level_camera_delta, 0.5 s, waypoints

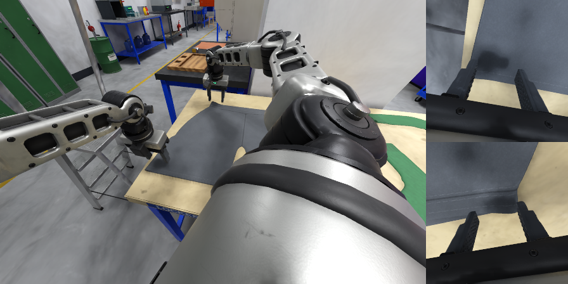R 17 371 673, 4 98 17, -98 0 22, 56. L -183 372 292, 3 99 13, 97 0 -22, 56. Base. Head -57 46. Camera 424, 0 72 70, 100 0 0

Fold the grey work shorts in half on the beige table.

R504534502500500500500 L500535500501500500500 B500500500
